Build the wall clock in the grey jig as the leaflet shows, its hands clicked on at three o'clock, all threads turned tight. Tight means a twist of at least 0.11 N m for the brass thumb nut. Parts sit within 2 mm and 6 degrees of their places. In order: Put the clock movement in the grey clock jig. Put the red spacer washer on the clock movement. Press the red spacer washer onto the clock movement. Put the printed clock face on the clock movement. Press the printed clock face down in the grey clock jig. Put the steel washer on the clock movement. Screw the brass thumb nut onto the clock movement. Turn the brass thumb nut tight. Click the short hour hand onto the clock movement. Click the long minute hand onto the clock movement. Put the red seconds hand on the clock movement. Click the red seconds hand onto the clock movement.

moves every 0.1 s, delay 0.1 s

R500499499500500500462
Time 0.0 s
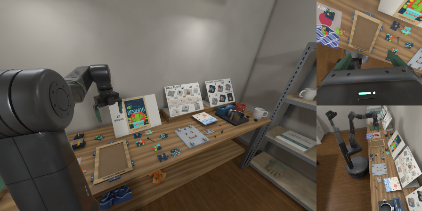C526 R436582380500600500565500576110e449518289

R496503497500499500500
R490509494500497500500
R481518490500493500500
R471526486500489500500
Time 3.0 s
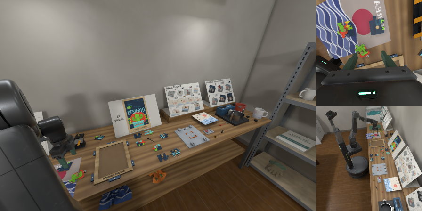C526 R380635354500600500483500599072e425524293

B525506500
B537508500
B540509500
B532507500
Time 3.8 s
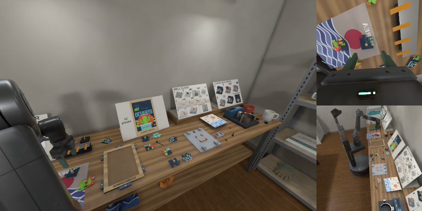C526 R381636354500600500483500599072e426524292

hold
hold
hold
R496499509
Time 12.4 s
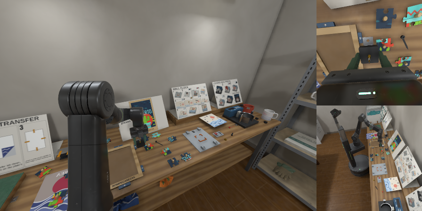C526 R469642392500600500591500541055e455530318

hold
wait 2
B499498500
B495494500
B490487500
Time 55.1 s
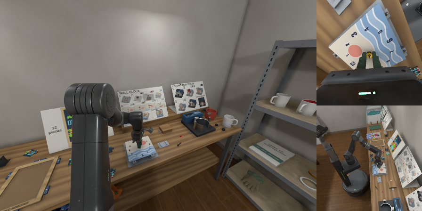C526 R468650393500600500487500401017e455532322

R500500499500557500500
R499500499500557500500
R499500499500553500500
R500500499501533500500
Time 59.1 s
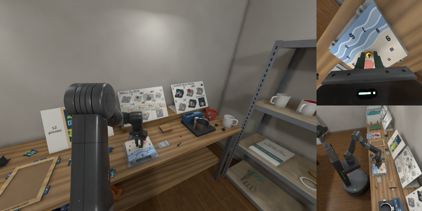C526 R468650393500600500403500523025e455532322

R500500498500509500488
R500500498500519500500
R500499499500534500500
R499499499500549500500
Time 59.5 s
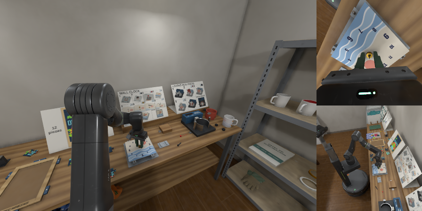C526 R468650392500600500409500542025e455532322

R499499499500556500500
R500500499500557500500
R500500499500557500500
R500500499500557500494
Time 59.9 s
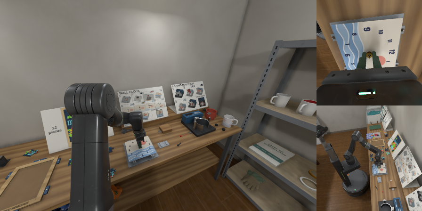C526 R468650393500600500471500596018e455532322

R500500499500557500500
R500500499500557500500
R500500499500557500500
R500500499500557500500
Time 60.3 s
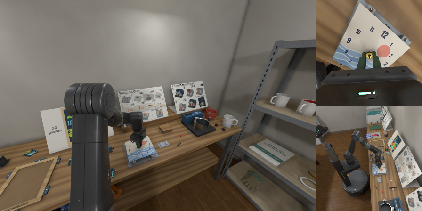C526 R468650393500600500553500584018e455532322

R500500499500557500500
R500500499500557500500
R500500499500557500500
R500500499500557500500
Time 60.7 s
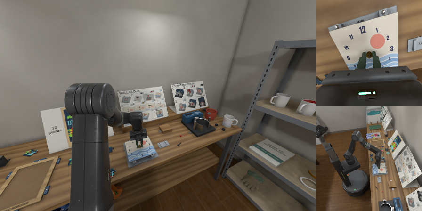C526 R468650393500600500599500514018e455532322

R500500499500557500500
R500500499501557500500
R500500499500557500500
R500500499500557500500
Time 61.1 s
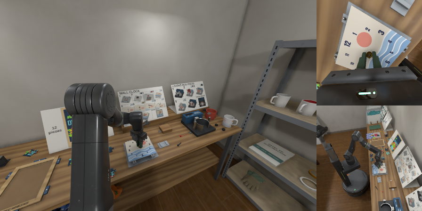C526 R468650393500600500582500442018e455532322

R500500499500557500500
R500500499500557500500
R500500499500557500500
R500500499500557500500
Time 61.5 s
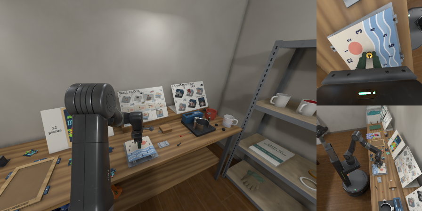C526 R468650393500600500499500400018e455532322

R500500499500558500500
R500500499500558500500
R500500499500557500500
R500500499500553500500
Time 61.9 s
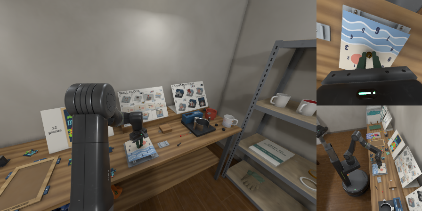C526 R468650393500600500423500437018e455532322

R500500499500533500500
hold
R500500499500502500500
hold
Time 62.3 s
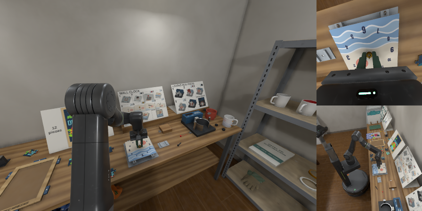C526 R468650393500600500404500472018e455532322

hold
R500500499500492500510
R500499499500481500508
R499499499501465500500
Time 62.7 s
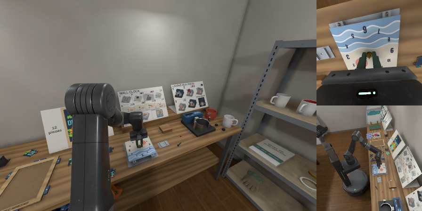C526 R468650393500600500405500468018e455532322

R499499499501451500500
R500500499500445500500
R500500499500443500500
R500499499500443500500
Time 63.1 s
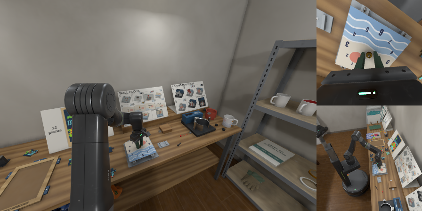C526 R468650393500600500455500411026e455532322

R500498499500443499500
R500499499500443500500
R500500499500443500500
R500500499500443500500
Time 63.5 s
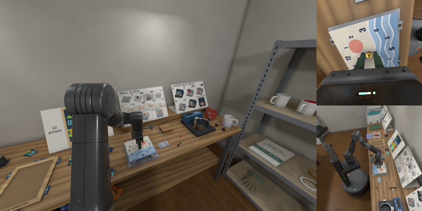C526 R468650392500600500528500404026e455532322

R499499499500443500500
R500499499500443500500
R500499499500443500500
R500499499500443500500
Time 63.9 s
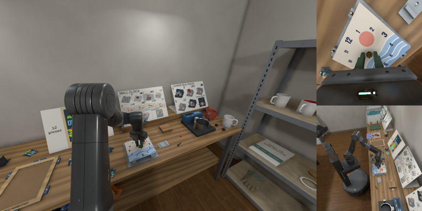C526 R468650392500600500595500469026e455532322

R500499499500443500500
R500499499500443500500
R500500499501443500500
R500500499501443500500
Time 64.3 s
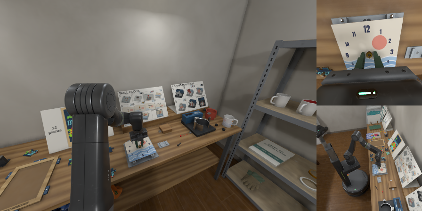C526 R468650393500600500585500553026e455532322

R500499499500443499500
R500499499500443499500
R499499499500443500500
R500499499500443500500
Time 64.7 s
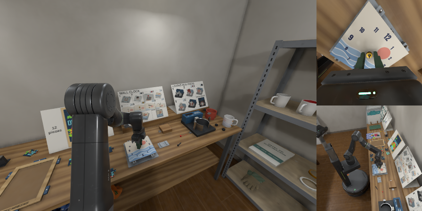C526 R468650392500600500526500597026e455532322

R500499499500443500500
R500500499500443500500
R500499499500443500500
R500499499500443500500
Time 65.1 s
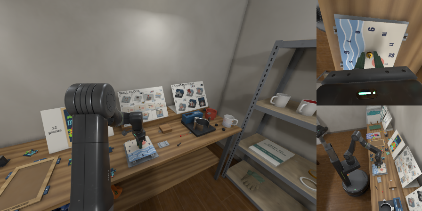C526 R468650392500600500435500576026e455532322

R500499499501447500500
R500500499501467500500
R500499499500488500500
hold
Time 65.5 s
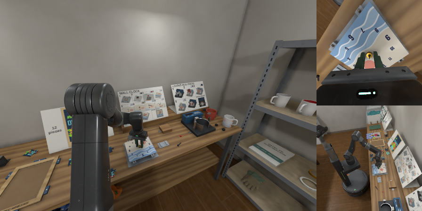C526 R468650392500600500403500525026e455532322

hold
R499500499500508500488
R499500499500519500500
R500499499500535500500
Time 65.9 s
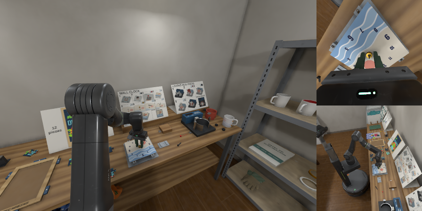C526 R468650393500600500405500532026e455532322

R500499498500549500500
R500499499501555500500
R500499499500557500500
R500499499500557500493
